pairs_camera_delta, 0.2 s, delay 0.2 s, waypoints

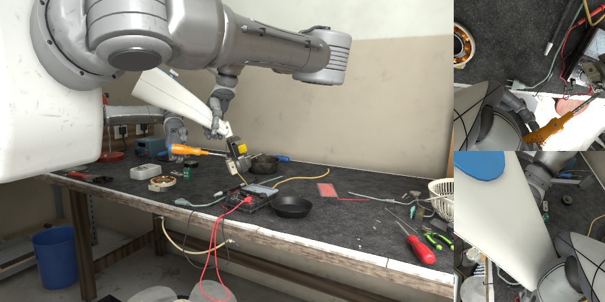R -40 -49 990, -2 96 -26, -32 24 91, 4, tips 18 43 130, 25 66 133, 6 59 131, -11 67 129. L -129 -7 1022, 27 30 -91, 9 -95 -29, 17, tips 16 -32 133, 25 -64 135, 6 -67 134, -11 -66 130. Camera 389, -1 -98 -22

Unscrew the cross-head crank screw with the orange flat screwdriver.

R: position x=+0 y=-3 z=-1 rotation rx=+0.7 ry=+0.4 rz=-1.2 grip=-4 thumb thumb_x=-8 thumb_y=+24 thumb_z=-11 index index_x=-2 index_y=-10 index_z=-2 middle middle_x=+1 middle_y=-3 middle_z=-1 ring ring_x=+0 ring_y=-8 ring_z=-3 | L: position x=+1 y=+6 z=-7 rotation rx=-1.3 ry=-4.1 rz=-2.3 grip=-15 thumb thumb_x=-6 thumb_y=-36 thumb_z=-17 index index_x=-3 index_y=+13 index_z=-5 middle middle_x=-1 middle_y=+16 middle_z=-8 ring ring_x=+0 ring_y=+5 ring_z=-2
